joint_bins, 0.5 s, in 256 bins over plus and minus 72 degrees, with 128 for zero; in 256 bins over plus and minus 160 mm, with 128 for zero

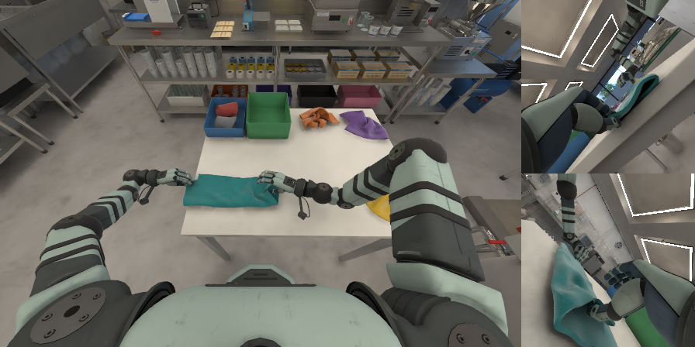R joints 97 22 11 105 -69 3 -98, 447 -17 844, 26 66 -70, 25 66 71, 52, tips 13 7 104, 18 71 105, 3 72 105, -10 72 102. L joints 52 52 89 48 -36 -89 -92, 476 280 814, 5 -77 -64, -5 64 -77, 0, tips 12 -31 106, 16 -43 106, 4 -43 107, -11 -38 102. Torso joints 688. Base. Head 0 56. Camera 126 1 1409, 56 0 -83, 0 -100 0

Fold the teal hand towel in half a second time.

127 128 129 126 128 128 129 166 128 128 128 128 128 128 128 128 128 128 128 128 128 128 128 128 128 128 128 0 128 128 128 128 128 128 128 128 128 128 128 128 128 128 128 128 128 128
